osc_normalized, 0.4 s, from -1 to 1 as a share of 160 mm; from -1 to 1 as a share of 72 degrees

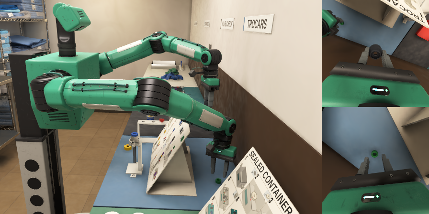R 715 -192 47, 0 0 -100, -87 49 0, 39. L 687 33 277, 3 0 -100, -21 98 0, 38. Base. Camera 487 -1124 623, -2 95 -31, 100 3 2

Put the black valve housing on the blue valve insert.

[-0.002, 0.003, -0.007, 0.002, -0.002, -0.007, 0.29, -0.540, -0.254, 0.184, -0.002, 0.005, 0.058, 0.49, 0.000, 0.000, 0.000]
